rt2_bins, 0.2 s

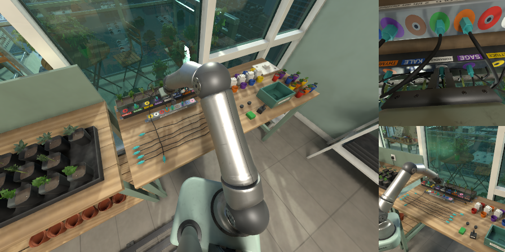R 619 445 70, 45 35 -82, -63 78 -1, 13. Base. Head 11 56. Camera 2 164 667, 55 11 -83, 20 -98 0

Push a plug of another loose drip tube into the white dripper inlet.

0 128 128 128 128 128 128 189 128 128 128 128 128
